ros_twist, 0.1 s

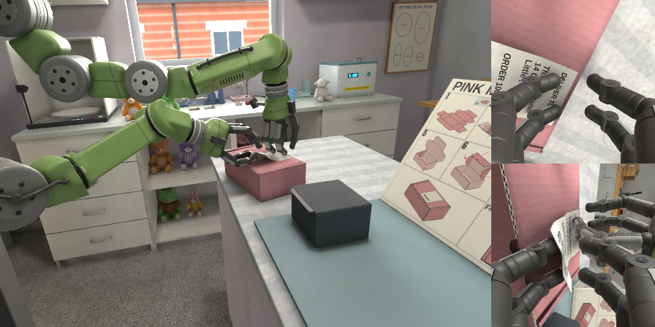R 572 150 964, 87 26 -42, 40 13 91, 19, tips 18 -21 147, 18 14 147, -18 13 147, -18 -16 146. L 667 193 945, 12 10 -99, 75 65 15, 25, tips 19 20 147, 18 -21 147, -18 -20 146, -18 21 147. Base. Camera 434 -600 1208, 15 92 -35, 98 -17 -5

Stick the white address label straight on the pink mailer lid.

right_twist: {linear: {x: -0.005, y: -0.002, z: -0.003}, angular: {x: 0.00, y: 0.00, z: 0.00}}
right_gripper: {position: 0.018}
right_thumb: {thumb_x: 0.000, thumb_y: 0.000, thumb_z: 0.000}
right_index: {index_x: 0.000, index_y: 0.000, index_z: 0.000}
right_middle: {middle_x: 0.000, middle_y: 0.000, middle_z: 0.000}
right_ring: {ring_x: 0.000, ring_y: 0.000, ring_z: 0.000}
left_twist: {linear: {x: 0.000, y: 0.000, z: 0.000}, angular: {x: 0.00, y: 0.00, z: 0.00}}
left_gripper: {position: 0.029}
left_thumb: {thumb_x: 0.000, thumb_y: 0.000, thumb_z: 0.000}
left_index: {index_x: 0.000, index_y: 0.000, index_z: 0.000}
left_middle: {middle_x: 0.000, middle_y: 0.000, middle_z: 0.000}
left_ring: {ring_x: 0.000, ring_y: 0.000, ring_z: 0.000}
cmd_vel: {linear: {x: 0.000, y: 0.000}, angular: {z: 0.00}}
